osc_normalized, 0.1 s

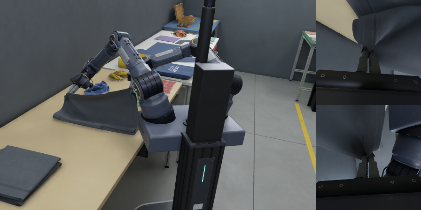R 250 242 1042, -80 51 -31, -54 -84 0, 3. L 445 555 932, -54 65 -53, -77 -64 0, 4. Base. Camera -1192 541 1633, 87 -27 -42, -26 -96 8

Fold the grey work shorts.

[0.005, 0.000, -0.001, 0.000, 0.000, 0.000, 1.00, 0.004, 0.000, -0.002, 0.000, 0.000, 0.000, 1.00, 0.000, 0.000, 0.000]
